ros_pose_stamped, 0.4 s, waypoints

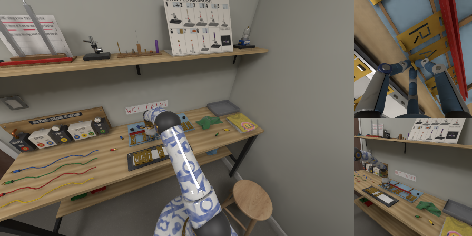R 675 76 882, 20 0 -98, 52 -85 10, 11, tips 0 -13 146, 12 7 147, -12 7 147. Base. Camera 21 121 1577, 73 -27 -62, -35 -94 0
pose: {position: {x: 0.6749, y: 0.0759, z: 0.8820}, orientation: {x: 0.956, y: 0.276, z: 0.095, w: 0.026}}
gripper: {position: 0.0106}
thumb: {thumb_x: 0.0000, thumb_y: -0.0128, thumb_z: 0.1463}
index: {index_x: 0.0116, index_y: 0.0066, index_z: 0.1471}
middle: {middle_x: -0.0119, middle_y: 0.0067, middle_z: 0.1468}
base: {forward: 0.0000, left: 0.0000, turn_left: 0.000}

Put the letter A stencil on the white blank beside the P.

pose: {position: {x: 0.6749, y: 0.0760, z: 0.8820}, orientation: {x: 0.956, y: 0.276, z: 0.095, w: 0.026}}
gripper: {position: 0.0000}
thumb: {thumb_x: 0.0000, thumb_y: -0.0063, thumb_z: 0.1429}
index: {index_x: 0.0001, index_y: 0.0005, index_z: 0.1405}
middle: {middle_x: -0.0019, middle_y: 0.0013, middle_z: 0.1410}
base: {forward: -0.0001, left: 0.0000, turn_left: 0.000}
